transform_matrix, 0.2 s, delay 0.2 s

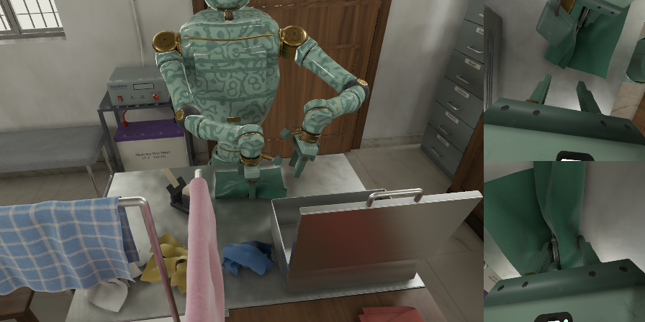R 520 57 15, 0 0 -100, 100 2 0, 50. L 507 203 89, 2 -27 -96, -100 -7 0, 50. Base. Camera 1381 25 769, -81 0 -59, 3 100 -3
right matrix: -0.017 1.000 0.001 0.520 1.000 0.017 0.000 0.057 0.000 0.001 -1.000 0.015; gripper: 0.050
left matrix: 0.071 -0.997 0.018 0.507 -0.960 -0.073 -0.272 0.203 0.272 0.002 -0.962 0.089; gripper: 0.050
base: 0.000 0.000 0.000

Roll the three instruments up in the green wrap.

right matrix: -0.017 1.000 0.006 0.523 1.000 0.017 -0.001 0.057 -0.001 0.006 -1.000 0.015; gripper: 0.044
